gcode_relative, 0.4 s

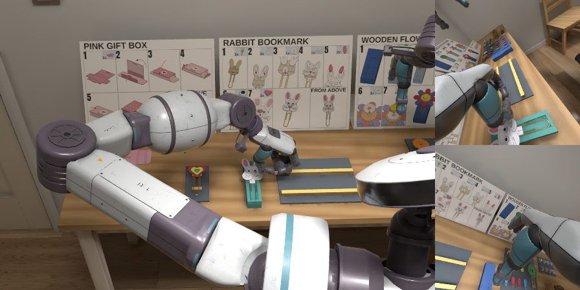R 705 -51 292, 0 0 -100, 100 0 0, 119, tips 21 -14 152, 30 130 154, 6 130 155. L 589 240 58, 0 -1 -100, -29 96 -1, 0, tips 24 -43 134, 27 -72 135, 9 -55 80. Base. Camera -373 231 1049, 72 13 -68, 17 -99 -1

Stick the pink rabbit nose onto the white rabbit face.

T2 G91 G1 X4.4 Y44.5 Z-6.7 A0.1 B-0.2 C0.8 S0.0
T2 M100 (thumb) 0.1 -1.0 -0.5
T2 M100 (middle) 0.0 -0.9 -1.1
